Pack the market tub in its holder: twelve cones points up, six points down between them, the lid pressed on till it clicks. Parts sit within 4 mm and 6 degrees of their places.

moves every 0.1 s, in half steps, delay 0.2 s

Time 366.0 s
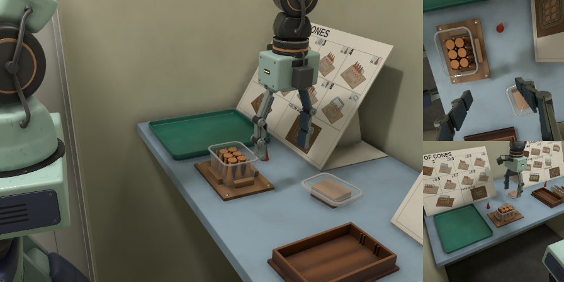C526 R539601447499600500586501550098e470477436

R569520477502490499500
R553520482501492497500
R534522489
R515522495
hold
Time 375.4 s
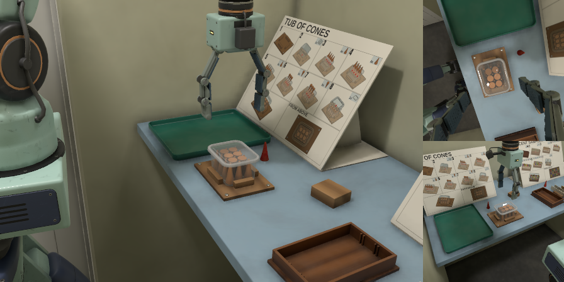C526 R512586460500600499591500541104e447464432

done
